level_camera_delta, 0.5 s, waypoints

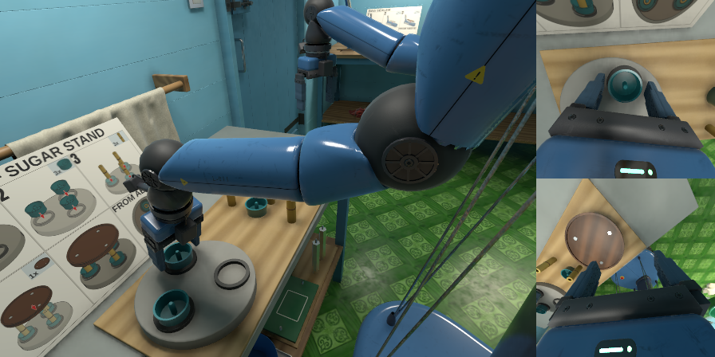R 117 263 823, -2 100 1, 86 2 51, 94. L -211 410 414, -22 96 19, 65 0 76, 70. Base. Camera 477, -4 53 85, 100 7 0

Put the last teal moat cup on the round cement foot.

R500500500 L540465548501528501500 B500500500
